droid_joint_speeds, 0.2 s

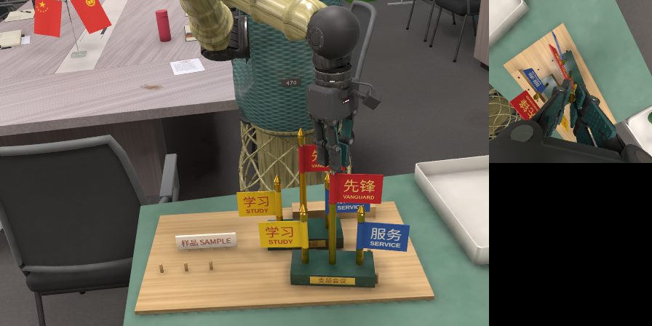R joints 126 3 49 64 -40 -79 -4, 882 70 295, 0 0 -100, 71 -71 0, 11. Torso joints 559. Base. Camera 1744 -5 765, -87 -9 -48, -6 99 -8

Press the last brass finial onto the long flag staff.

[-0.02, 0.03, 0.03, 0.03, -0.04, 0.01, 0.02, 1.00, 0.000, 0.000, 0.000, 0.00]
